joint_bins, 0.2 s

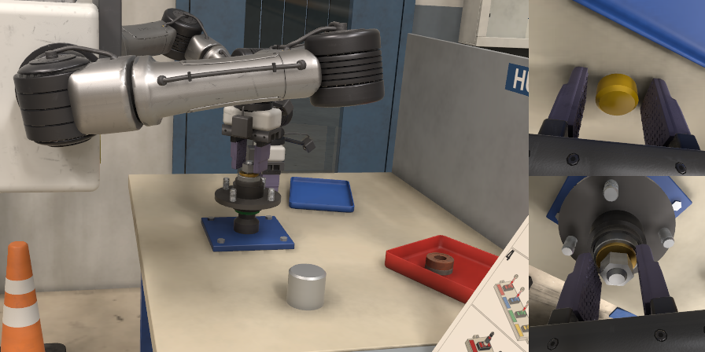R joints 100 14 -97 119 96 -81 54, 356 26 143, 0 0 -100, 77 -64 0, 34. L joints 101 55 -124 113 86 -65 57, 459 296 13, 0 0 -100, -1 -100 0, 50. Torso joints 293. Base. Camera 89 -1163 471, 23 93 -28, 97 -23 6

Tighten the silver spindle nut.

124 129 132 128 126 123 40 92 128 128 128 128 128 128 128 135 128 128 128 128
